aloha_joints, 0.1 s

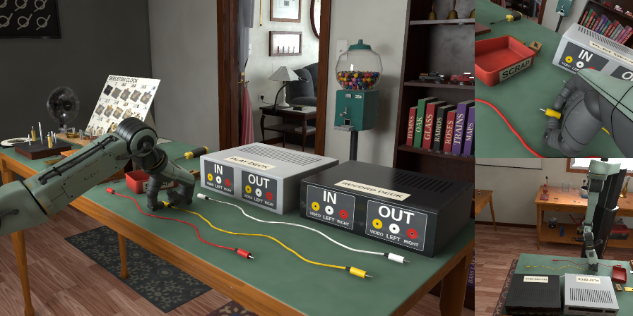R joints -39 -8 122 17 -78 0, 346 337 -3, -19 18 -97, 69 73 0, 9, tips 23 37 128, 24 76 130, 8 53 90, -13 48 80. Torso joints 640. Base. Camera 566 -685 405, -4 97 -26, 100 4 -1
[-0.685, -0.140, 2.127, 0.292, -1.363, -0.006, 0.07, 0.023, 0.037, 0.128, 0.024, 0.076, 0.130, 0.008, 0.053, 0.090, -0.013, 0.048, 0.080, 0.640, 0.000, 0.000, 0.000]

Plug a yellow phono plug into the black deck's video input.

[-0.685, -0.140, 2.127, 0.292, -1.361, -0.006, 0.01, 0.023, 0.042, 0.128, 0.025, 0.071, 0.130, 0.008, 0.052, 0.090, -0.014, 0.048, 0.080, 0.640, 0.000, 0.000, 0.000]
